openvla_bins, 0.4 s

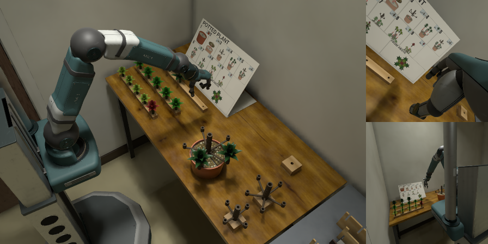R 74 -133 1407, 1 66 75, 84 -41 35, 42, tips 15 8 124, 15 86 125, 6 44 74. Base. Camera 1976, 0 -64 -77

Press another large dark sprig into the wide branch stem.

105 87 187 133 111 114 111 128 128 128 128 128 128 128 128 128 128 128 128
